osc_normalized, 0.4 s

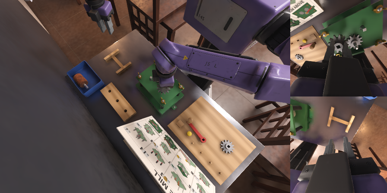R 496 -279 261, 0 1 -100, 54 -84 -1, 28. L 448 73 187, 0 1 -100, -53 -85 0, 25. Base. Camera 633 249 736, -16 -32 -93, -80 59 -6

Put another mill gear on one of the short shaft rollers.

[0.000, 0.000, 0.000, 0.000, 0.000, 0.000, 0.40, 0.004, -0.013, -0.052, 0.000, 0.000, 0.000, 0.98, 0.000, 0.000, 0.000]
